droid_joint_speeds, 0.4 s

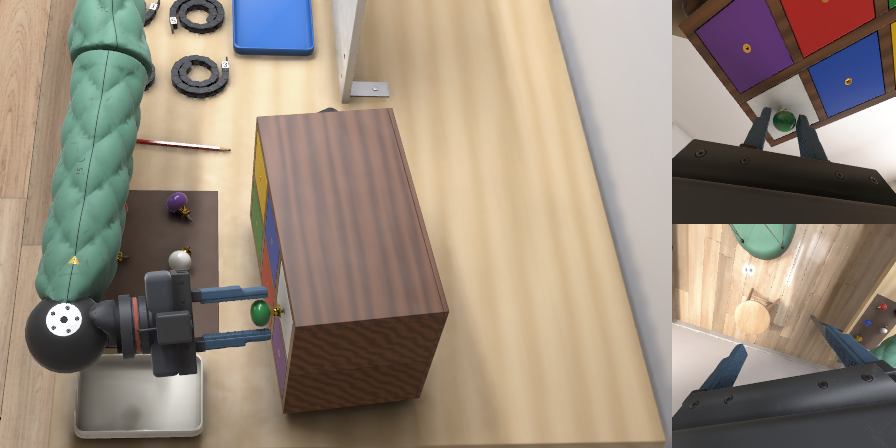R joints 107 27 -84 122 -71 93 -84, 541 47 400, 0 0 -100, 0 100 0, 110. L joints 70 40 -86 79 -12 -102 61, 987 466 164, 47 89 0, -67 35 66, 36. Torso joints 678. Camera 1497 42 1222, -42 43 -80, 61 79 10

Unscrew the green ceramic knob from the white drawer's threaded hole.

[0.00, 0.00, 0.00, 0.00, 0.01, 0.00, 0.00, 0.00, 0.34, -0.01, -0.55, 0.01, 0.37, -0.03, -1.91, 0.67, -0.003]
